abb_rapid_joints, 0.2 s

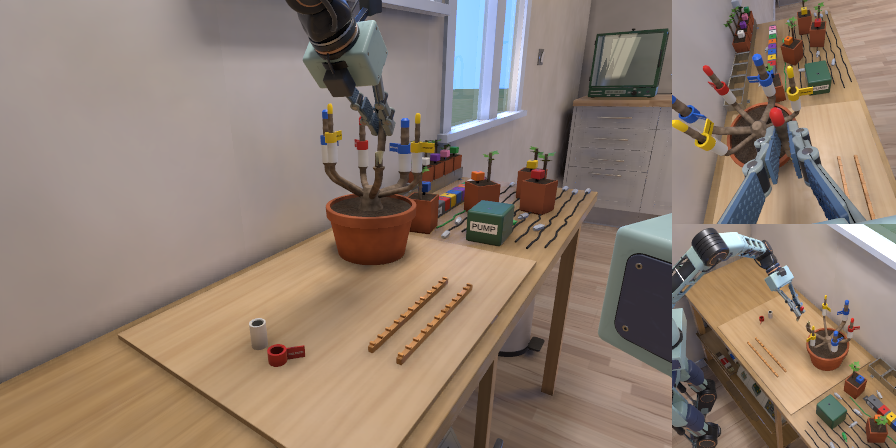R joints 9 41 48 106 97 -78 131, 577 47 297, 42 -61 -67, -81 -59 3, 12. Torso joints 424. Camera -50 416 376, 86 -38 -33, -42 -91 -4
MoveAbsJ [9.0,41.0,47.7,105.6,97.1,-78.3,130.7], vmax, fine, tool0;
g_MoveTo 12.3;
Set_torso [423.5];

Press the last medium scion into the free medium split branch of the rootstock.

MoveAbsJ [3.9,44.4,44.7,99.6,96.1,-86.9,134.4], vmax, fine, tool0;
g_MoveTo 0.0;
